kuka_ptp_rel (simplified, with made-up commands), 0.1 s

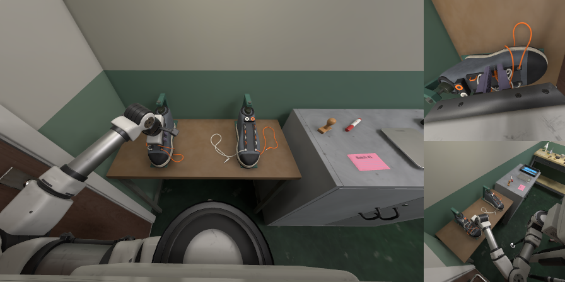R joints -96 89 85 125 101 72 59, 663 222 119, 43 0 -90, -90 -1 -43, 15. Torso joints 616. Base. Camera 246 1 602, 63 1 -77, 1 -100 0

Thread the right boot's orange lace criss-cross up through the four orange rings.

PTP_REL {A1 0.11, A2 -0.08, A3 0.17, A4 -0.12, A5 0.15, A6 -0.10, A7 -0.07}
GRIP(0.0)
